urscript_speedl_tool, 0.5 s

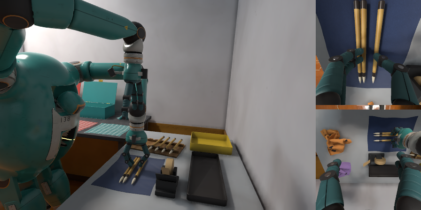R -77 128 645, 0 100 0, 15 0 99, 126, tips 0 -75 146, 12 74 147, -12 74 147. L -75 389 809, 1 100 -1, 98 -1 -20, 22, tips 0 20 146, 12 -19 146, -12 -19 147. Base. Camera 420, 1 17 99, 100 -5 0

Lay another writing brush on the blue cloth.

speedl(in_tool([0.000, 0.000, 0.000, 0.00, 0.00, 0.00]), a=5) # right
rq_move(0) # right
set_thumb([0.000, 0.000, 0.000]) # right
set_index([0.000, 0.000, 0.000]) # right
set_middle([0.000, 0.000, 0.000]) # right
speedl(in_tool([0.038, 0.005, -0.056, 0.00, 0.02, 0.02]), a=5) # left
rq_move(210) # left
set_thumb([0.000, 0.000, 0.000]) # left
set_index([0.000, 0.000, 0.000]) # left
set_middle([0.000, 0.000, 0.000]) # left
set_base([0.000, 0.000, 0.000])
